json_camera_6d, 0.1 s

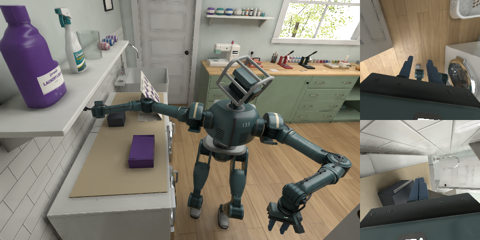R -547 -86 1279, -28 -17 94, -7 -98 -20, 0. L 403 456 768, -8 89 46, -97 -18 19, 36. Base. Camera 1671, 4 -83 -55
{"right": {"position": [-0.547, -0.086, 1.279], "rotation": [-0.958, 0.121, -0.262, -0.069, -0.977, -0.201], "gripper": 0.000}, "left": {"position": [0.403, 0.456, 0.768], "rotation": [-0.250, 0.427, -0.869, -0.965, -0.180, 0.189], "gripper": 0.036}, "base": [0.000, 0.000, 0.000]}

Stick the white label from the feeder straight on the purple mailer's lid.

{"right": {"position": [-0.546, -0.100, 1.270], "rotation": [-0.958, 0.121, -0.261, -0.069, -0.978, -0.199], "gripper": 0.000}, "left": {"position": [0.404, 0.441, 0.758], "rotation": [-0.250, 0.426, -0.869, -0.965, -0.180, 0.189], "gripper": 0.036}, "base": [0.000, 0.000, 0.000]}
